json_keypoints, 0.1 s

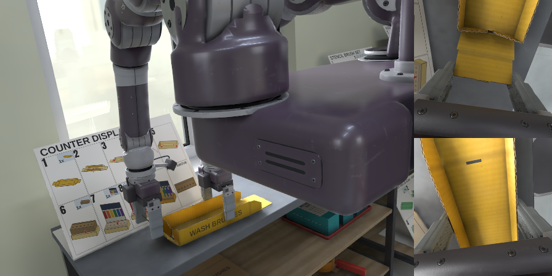R 475 -65 35, 1 0 -100, -100 4 -1, 94. L 484 142 70, 0 3 -100, -100 4 0, 84. Base. Camera -239 431 502, 79 -54 -29, -59 -80 -11
{"right": {"points": [473.8, -65.0, 155.3, 532.1, -67.2, 35.9, 418.2, -62.5, 34.7]}, "left": {"points": [484.1, 138.3, 189.5, 432.4, 144.1, 69.5, 536.2, 140.1, 69.6]}, "base": [0.0, 0.0, 0.000]}

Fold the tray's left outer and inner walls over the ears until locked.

{"right": {"points": [473.6, -65.3, 155.4, 531.8, -67.1, 36.0, 417.9, -62.7, 34.8]}, "left": {"points": [483.7, 123.6, 194.5, 433.4, 125.7, 74.5, 534.3, 122.0, 74.6]}, "base": [0.1, 0.1, 0.000]}
